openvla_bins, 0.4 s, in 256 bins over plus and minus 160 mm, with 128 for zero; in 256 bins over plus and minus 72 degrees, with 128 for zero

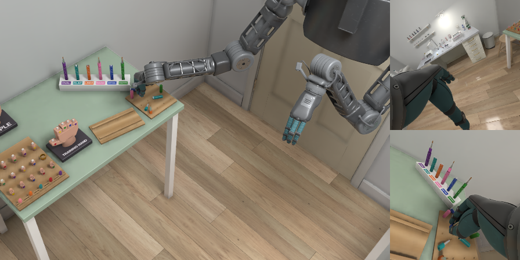R -230 -159 2024, -8 65 76, -44 -70 56, 5, tips 15 36 124, 24 55 125, 7 57 125, -10 42 56. L 325 -10 1571, -7 65 76, 52 -63 58, 96, tips 15 12 123, 21 -106 124, 4 -106 125, -13 -107 122. Base. Camera 2301, 7 -65 -76

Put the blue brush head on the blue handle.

130 103 98 128 128 128 0 129 129 127 127 127 128 128 128 128 128 128 128 128 128 128 128 128 128 255 128 128 128 128 128 128 128 128 128 128 128 128 128 128 128
